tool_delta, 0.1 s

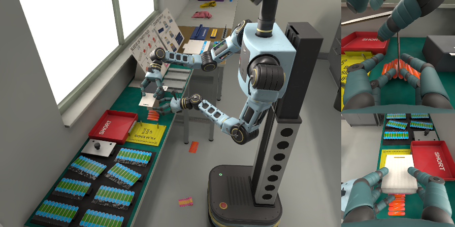R -128 730 1129, -18 67 -72, -97 0 25, 38, tips 18 -27 131, 19 27 131, -19 40 131, -19 -35 132. L -93 817 1146, -93 28 23, 24 0 97, 33, tips 19 13 131, 19 -37 131, -19 -12 131, -19 11 131. Base. Camera 1675, -2 60 80, 100 3 0

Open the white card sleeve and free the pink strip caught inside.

R500500500500500500501i500500500m500493500r500510499 L500500500500500500487t500498500i500512501m500501500r500499500 B500500500
